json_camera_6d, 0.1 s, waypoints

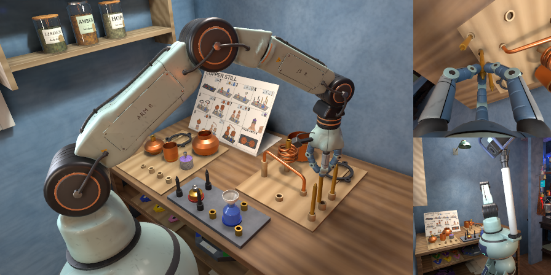R 335 95 872, 8 86 50, 27 -50 82, 7, tips 0 -10 146, 11 6 146, -10 5 146. Base. Camera 1472, -8 -87 -49
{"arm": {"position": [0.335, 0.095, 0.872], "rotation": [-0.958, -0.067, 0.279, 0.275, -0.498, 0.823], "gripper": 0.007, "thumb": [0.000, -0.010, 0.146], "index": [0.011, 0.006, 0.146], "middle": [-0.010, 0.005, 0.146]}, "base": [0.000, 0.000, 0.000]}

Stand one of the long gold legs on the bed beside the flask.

{"arm": {"position": [0.243, 0.086, 0.871], "rotation": [-0.959, -0.074, 0.273, 0.273, -0.494, 0.826], "gripper": 0.000, "thumb": [0.000, -0.002, 0.141], "index": [-0.001, 0.000, 0.139], "middle": [0.002, -0.001, 0.138]}, "base": [0.000, 0.000, 0.000]}
